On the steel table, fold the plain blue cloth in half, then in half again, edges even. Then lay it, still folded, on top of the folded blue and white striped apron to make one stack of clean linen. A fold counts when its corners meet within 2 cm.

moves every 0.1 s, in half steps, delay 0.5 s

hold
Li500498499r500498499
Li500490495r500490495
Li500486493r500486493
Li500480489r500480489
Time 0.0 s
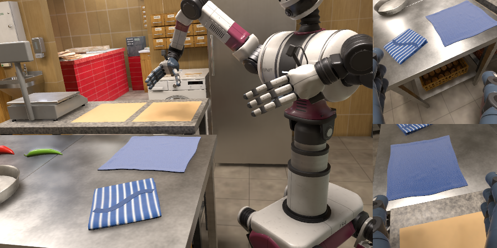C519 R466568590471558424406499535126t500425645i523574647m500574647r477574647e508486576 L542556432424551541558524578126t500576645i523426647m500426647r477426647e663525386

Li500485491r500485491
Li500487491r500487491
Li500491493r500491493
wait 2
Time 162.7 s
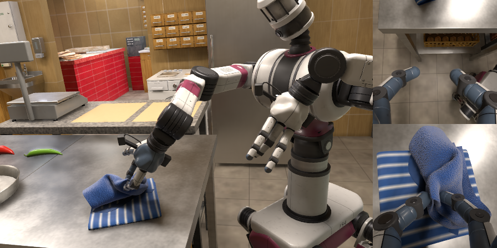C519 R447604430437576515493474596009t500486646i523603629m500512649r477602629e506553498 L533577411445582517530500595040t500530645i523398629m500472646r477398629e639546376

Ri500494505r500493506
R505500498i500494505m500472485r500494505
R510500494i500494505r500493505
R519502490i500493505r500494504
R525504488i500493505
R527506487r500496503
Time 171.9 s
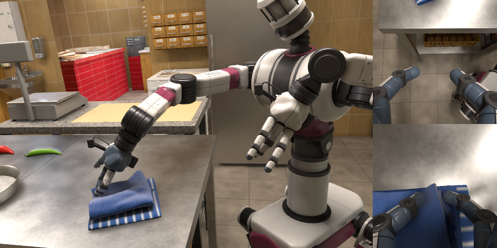C519 R422612440440580496483492598022t500479644i523599632m500518647r477602629e489560516 L533576411445582517530500595040t500530645i523398629m500472646r477398629e639546376

R503500499505500503500t500504500m500494499e532512474
Rt500505500m500494499e508504493
Rt500505500m500493499
R500502500t500501499
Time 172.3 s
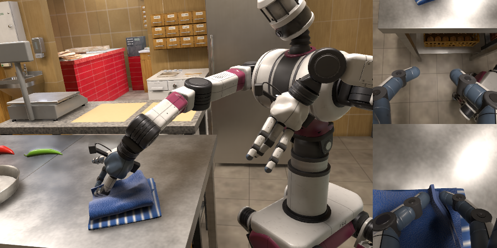C519 R423612438433573511484471594010t500485645i523599632m500512647r477602629e501563501 L533577411445582517530500595040t500530645i523398629m500472646r477398629e639546376

Rt500504498m500493497
Rt500511495i500501499m500484492r500496503
Rt500517493i500498502m500476487r500494505
R500498500t500519491i500495504m500474485r500494505
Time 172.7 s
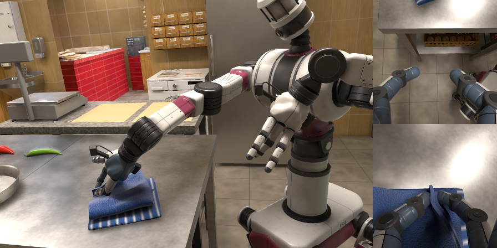C519 R423611438432572514484467593005t500487646i523599632m500509648r477602629e510565494 L533577411445582517530500595040t500530645i523398629m500472646r477398629e639546376

R497492501498500499500i500494505r500494505
R497484501495502497500t500518492i500494505r500494505
R499480502491502495500i500495504r500493505
R499480506489500494500r500493504
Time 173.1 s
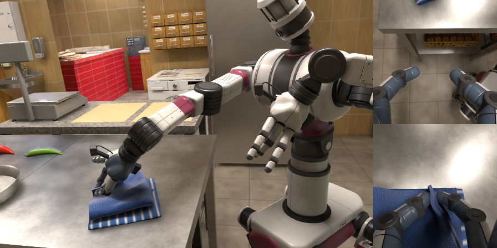C519 R423612438432571514484467593003t500488645i523598633m500508647r477599632e509565494 L533577411445582517530500595040t500530645i523398629m500472646r477398629e639546376

R497484514487500495500i500498502r500493504
R497490519485502494500r500493504
R498490521484502491500r500493504
R499492518486500492500i500498501r500493504e462480550
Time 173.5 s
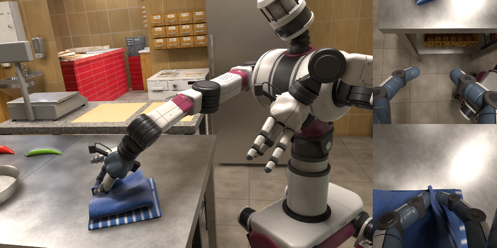C519 R423609438433573513485469594002t500488645i523592638m500507647r477594637e508564495 L533576411445582517530500595040t500530645i523398629m500472646r477398629e639546376

R500494513489500494500i500497502
Ri500497502
Ri500497501
Ri500499500
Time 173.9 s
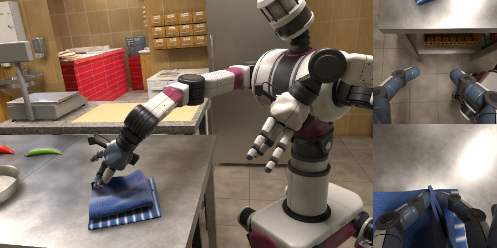C519 R423606441436576505484480597002t500488645i523589640m500507647r477584642e494559510 L533576411445582518530500595040t500530645i523398629m500472646r477398629e639546376

Ri500499500
Ri500496502
hold
Ri500496502
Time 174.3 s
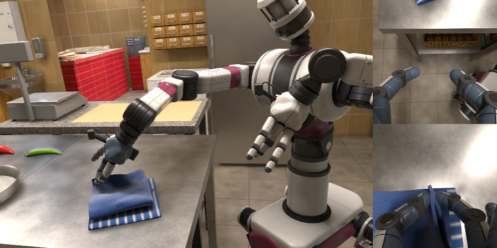C519 R423605442437578502484485598002t500488645i523586642m500507647r477579645e491556514 L533576411445582517530500595040t500530645i523398629m500472646r477398629e639546376

R501498503500500496500i500497501
R501496503499502488500
R501492503499502481500i500498501
R504490502499502477500
R504490502500504479500
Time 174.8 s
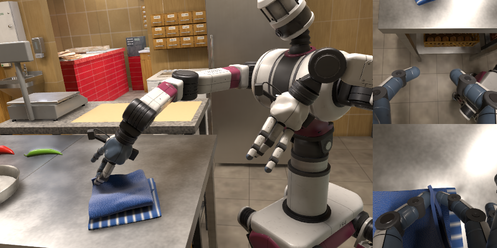C519 R423605442438578502484485598002t500488645i523581644m500507647r477579645e491557514 L533576411445582517530500595040t500530645i523398629m500472646r477398629e639546376

R504492502501502485500
R502496501500502491500
hold
R500500500500500500500
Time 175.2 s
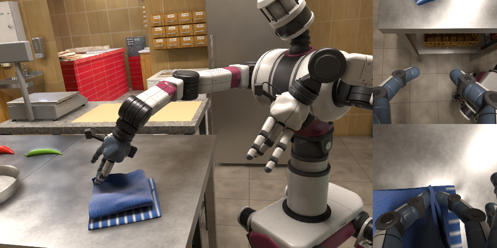C519 R423605443444583502484486598002t500488645i523579645m500507647r477579645e492556513 L533576411445582517530500595040t500530645i523398629m500472646r477398629e639546376

hold
hold
R501498498498500499500
R504496497496500498500
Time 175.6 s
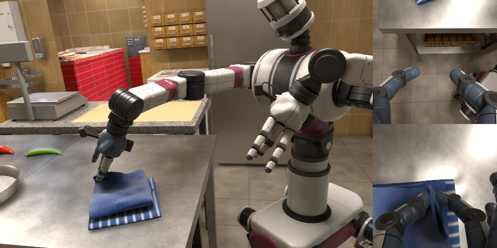C519 R424603443454589503484488598002t500488645i523578645m500507647r477579645e497555506 L533577411445582517530500595040t500530645i523398629m500472646r477398629e639546376

R507494495496500495500
R509494496494500494500
R509494496496500495500
R505496498497500496500
